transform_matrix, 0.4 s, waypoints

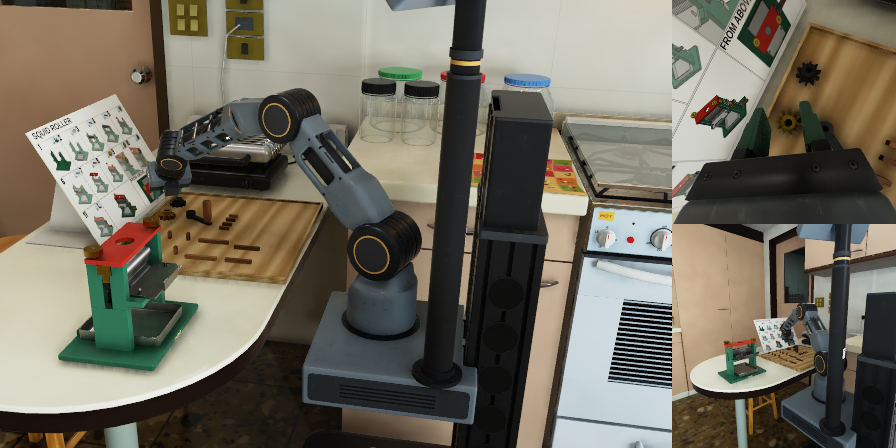R 636 -301 847, 40 -58 -71, -83 -56 -1, 38. Base. Camera -53 1248 1436, 15 -91 -38, -98 -18 2
matrix: 0.397 -0.828 0.397 0.636 -0.592 -0.561 -0.579 -0.301 0.702 -0.005 -0.713 0.847; gripper: 0.038
base: 0.000 0.000 0.000

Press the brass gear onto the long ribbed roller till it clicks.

matrix: 0.445 -0.787 0.428 0.641 -0.553 -0.617 -0.559 -0.310 0.704 0.012 -0.710 0.843; gripper: 0.039
